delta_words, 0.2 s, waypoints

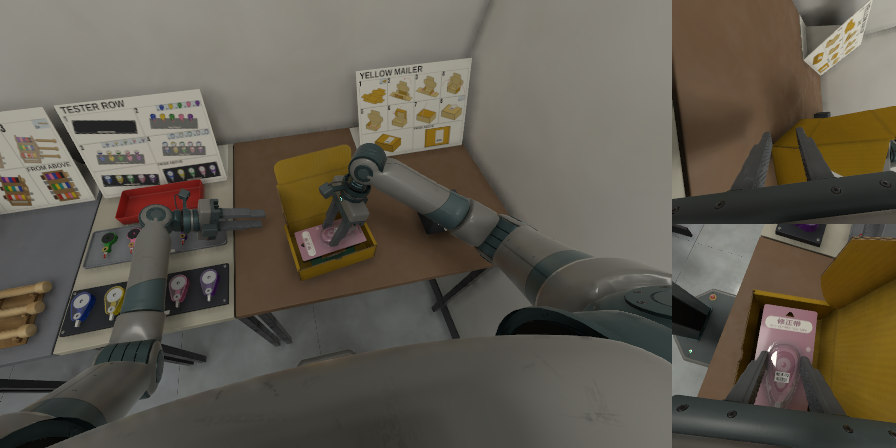R -15 667 382, -32 94 -12, -35 0 94, 52. L -233 688 445, 85 43 31, 40 -90 14, 40. Base. Head -12 58. Camera 763, 0 85 53, 100 0 0

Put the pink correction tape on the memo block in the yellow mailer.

R left 2 down 33 away 2 tipaway 0 close 4 L right 0 B500500500
